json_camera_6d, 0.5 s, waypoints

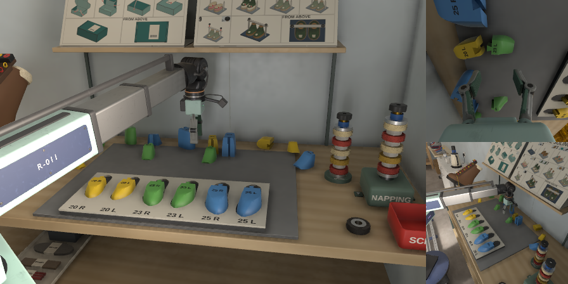R -56 -19 1264, 2 93 36, -15 36 -92, 65. Base. Camera 532, -2 -93 -37
{"arm": {"position": [-0.056, -0.019, 1.264], "rotation": [0.989, 0.035, -0.146, -0.149, 0.359, -0.921], "gripper": 0.065}, "base": [0.000, 0.000, 0.000]}

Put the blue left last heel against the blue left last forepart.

{"arm": {"position": [-0.102, -0.060, 1.363], "rotation": [0.685, 0.249, -0.684, -0.728, 0.265, -0.632], "gripper": 0.065}, "base": [0.000, 0.000, 0.000]}
